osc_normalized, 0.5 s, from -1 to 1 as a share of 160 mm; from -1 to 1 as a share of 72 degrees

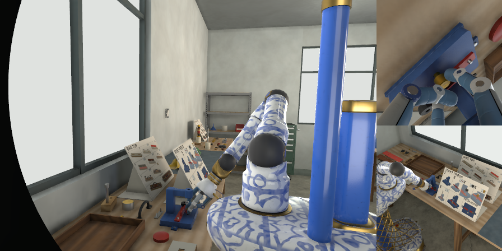R 341 -176 44, 55 24 -80, 72 35 60, 20, tips 0 17 123, 17 7 149, -16 7 149. Base. Camera 103 764 485, 26 -96 -9, -96 -27 2

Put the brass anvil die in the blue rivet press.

[0.001, 0.001, -0.012, 0.000, 0.000, 0.000, 0.93, 0.000, 0.000, 0.000, 0.000, 0.000, 0.000, 0.000, 0.000, 0.000, 0.000, 0.000, 0.000]
